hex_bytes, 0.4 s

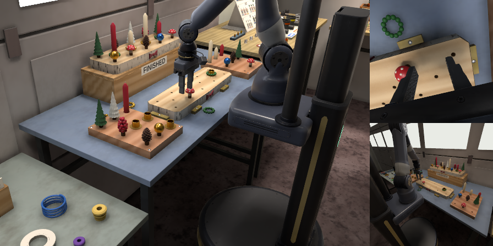R 25 570 1281, 0 100 1, -52 0 -85, 48. Base. Camera 680, 2 49 87, 100 -4 0

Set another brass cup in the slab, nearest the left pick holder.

91EC9F89A804805803A0B800800800
